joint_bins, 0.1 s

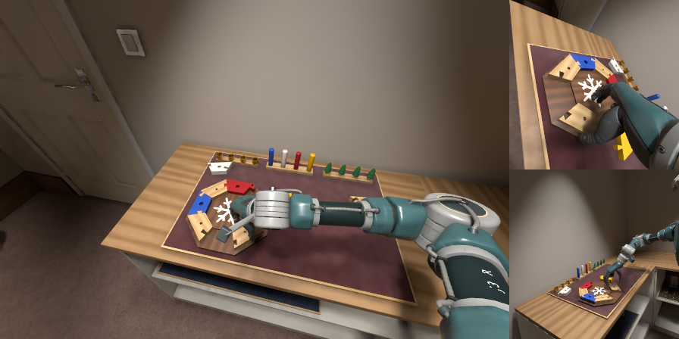R joints 71 34 -90 123 39 -69 60, 440 51 77, 0 -1 -100, 82 58 -1, 74, tips 15 2 125, 24 91 126, 7 91 125, -10 40 66, -21 39 59. Torso joints 642. Base. Camera 135 2 607, 72 4 -70, 5 -100 0

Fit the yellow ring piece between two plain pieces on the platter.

130 130 129 128 133 131 123 197 128 128 128 128 128 128 128 128 128 128 128 128 128 128 128 128 128 128 128
